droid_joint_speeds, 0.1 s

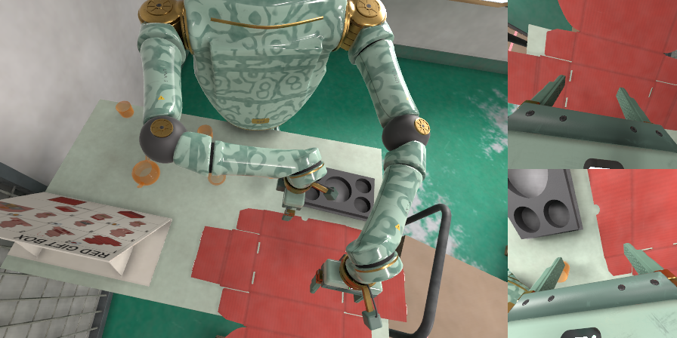R joints 96 2 -99 87 118 -97 40, 435 57 95, -1 0 -100, 97 -26 -1, 110. L joints 87 15 -76 52 95 -91 48, 685 132 112, 28 -7 -96, -26 -96 -1, 95. Torso joints 308. Base. Camera 660 -86 771, -43 7 -90, 8 100 4

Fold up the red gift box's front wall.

[-0.22, 0.01, -0.08, -0.04, -0.26, 0.13, -0.07, 0.36, -0.17, -0.12, -0.01, -0.22, -0.19, 0.26, -0.18, 0.13, 0.000, 0.000, 0.000, 0.00]
